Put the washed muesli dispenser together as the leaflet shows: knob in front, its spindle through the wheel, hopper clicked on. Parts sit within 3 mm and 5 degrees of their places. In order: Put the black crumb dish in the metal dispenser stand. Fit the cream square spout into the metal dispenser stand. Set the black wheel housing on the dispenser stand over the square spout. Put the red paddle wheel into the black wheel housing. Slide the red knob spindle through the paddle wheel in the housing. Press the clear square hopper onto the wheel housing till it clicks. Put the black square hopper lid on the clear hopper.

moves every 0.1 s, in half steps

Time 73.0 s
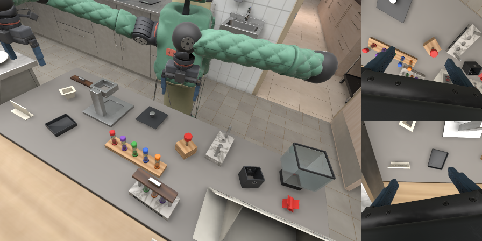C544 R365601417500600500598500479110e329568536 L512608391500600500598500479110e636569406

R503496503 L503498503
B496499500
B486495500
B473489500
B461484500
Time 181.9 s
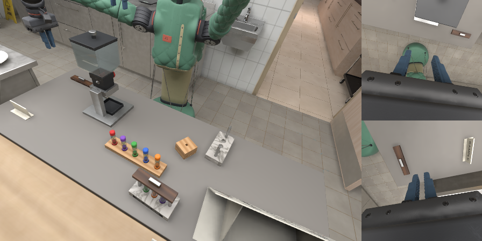C544 R363607461500600500455500411012e323565580 L447555458499600500411499546046e573517471

hold
hold
hold
L503498503
hold
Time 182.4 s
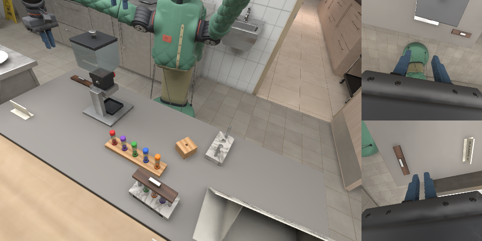C544 R363607461500600500455500411012e323565580 L447556458499600500411499546046e573517472

hold
hold
hold
hold
hold
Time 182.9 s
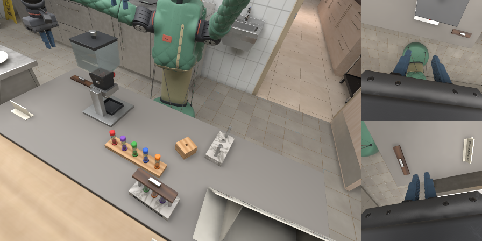C544 R363607461500600500455500411012e323565580 L447556458499600500411499546046e573517472

done
